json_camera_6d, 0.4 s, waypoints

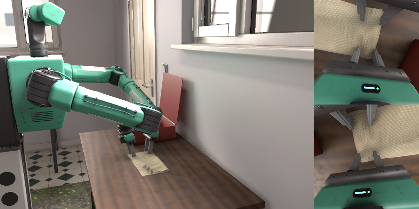R -134 262 1508, 22 94 27, 38 17 -91, 39. L -50 253 1541, -16 98 12, -39 -18 91, 39. Base. Camera 618, -2 -97 -23
{"right": {"position": [-0.134, 0.262, 1.508], "rotation": [0.899, -0.302, 0.318, 0.379, 0.171, -0.909], "gripper": 0.039}, "left": {"position": [-0.050, 0.253, 1.541], "rotation": [-0.908, -0.101, -0.407, -0.386, -0.178, 0.905], "gripper": 0.039}, "base": [0.000, 0.000, 0.000]}

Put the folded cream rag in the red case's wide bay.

{"right": {"position": [-0.132, 0.266, 1.504], "rotation": [0.899, -0.305, 0.316, 0.377, 0.169, -0.911], "gripper": 0.032}, "left": {"position": [-0.049, 0.254, 1.538], "rotation": [-0.908, -0.100, -0.407, -0.386, -0.175, 0.906], "gripper": 0.032}, "base": [0.000, 0.000, 0.001]}
